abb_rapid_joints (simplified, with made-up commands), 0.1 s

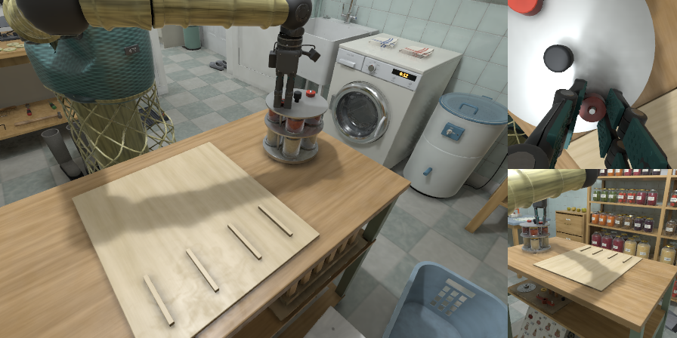R joints 105 19 78 80 106 86 -148, 833 37 204, 0 0 -100, 45 -89 0, 25. Torso joints 631. Base. Camera 1171 -624 565, -41 64 -65, 82 57 3
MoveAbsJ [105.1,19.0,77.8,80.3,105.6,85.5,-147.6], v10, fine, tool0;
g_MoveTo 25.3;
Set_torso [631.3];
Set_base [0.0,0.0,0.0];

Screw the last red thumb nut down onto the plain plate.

MoveAbsJ [105.3,18.8,77.5,80.2,105.9,85.3,-143.7], v20, fine, tool0;
g_MoveTo 19.7;
Set_base [0.1,0.1,0.0];
